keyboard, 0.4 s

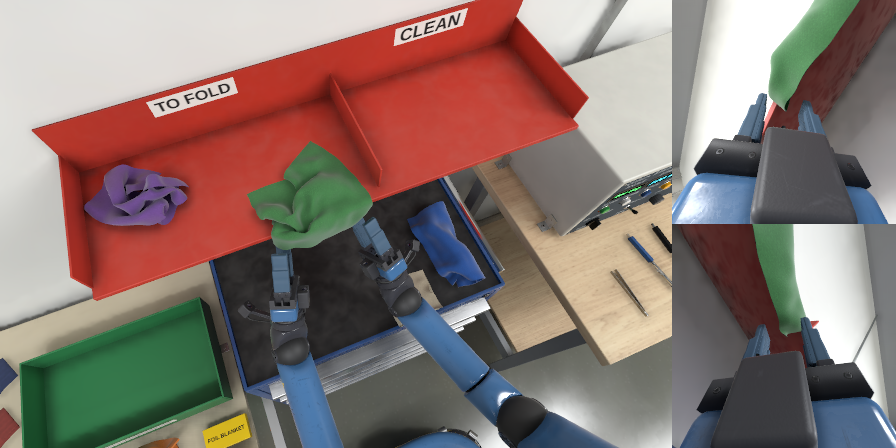R 40 723 358, -42 -74 52, 48 -67 -57, 46. L -118 704 286, -2 -74 67, -2 67 74, 46. Base. Camera 991, -2 90 44, 100 2 0

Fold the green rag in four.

R> a1 r4 L> f1 s7
